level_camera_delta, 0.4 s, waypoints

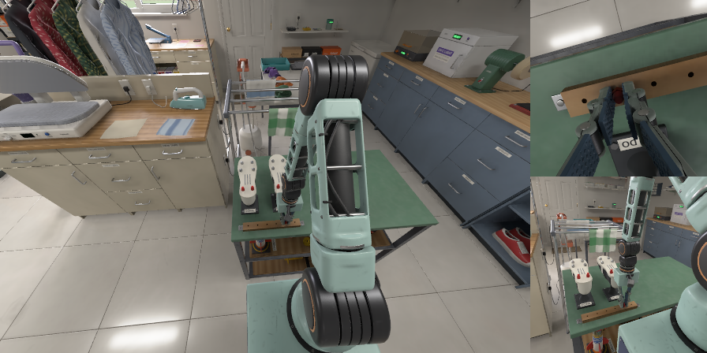R 96 742 397, 0 100 0, -100 0 -9, 13. Base. Camera 783, 0 74 67, 100 0 0

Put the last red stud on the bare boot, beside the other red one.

R500453500500461500487 B500500500
